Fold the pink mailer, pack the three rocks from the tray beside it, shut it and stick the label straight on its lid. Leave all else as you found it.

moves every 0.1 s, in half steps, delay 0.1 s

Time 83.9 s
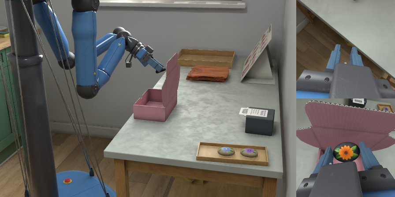C521 R515640703573563474488476404065e430642662 L494659802559580515524500403026e390639762

R516598518532494521500
R510572509525498514500
R504538504513498509500
R501512501
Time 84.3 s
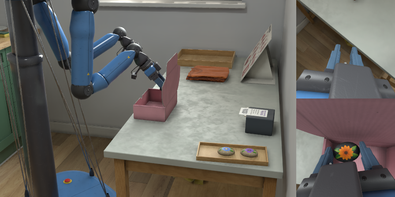C521 R519662707563578495495498400065e425642660 L494659802559580515524500403026e390639762

hold
hold
R500526500500500508500
R500554500501500517500
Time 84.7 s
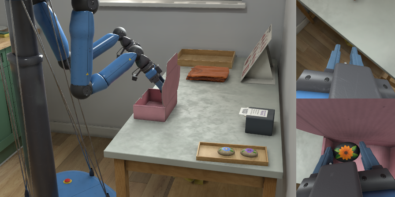C521 R519664707561579497496500400065e425642660 L494659802559580515524500403026e390639762

R500560500501500520500
R500554500501500517500
R499546499501500514500
R497540500501500511500
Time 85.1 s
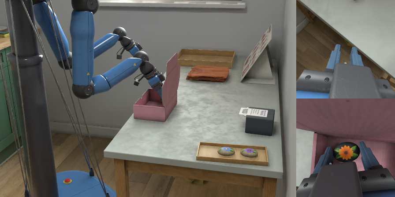C521 R519676707550586498496500400065e427642662 L494659802559580515524500403026e390639762

R497536500500500508500
R499532499500500506514
R500518500
hold
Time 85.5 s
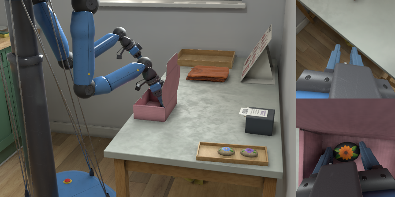C521 R519685707544590498496500400065e428642663 L494659802559580515524500403026e390639762

hold
hold
hold
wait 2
R500468500500500494500
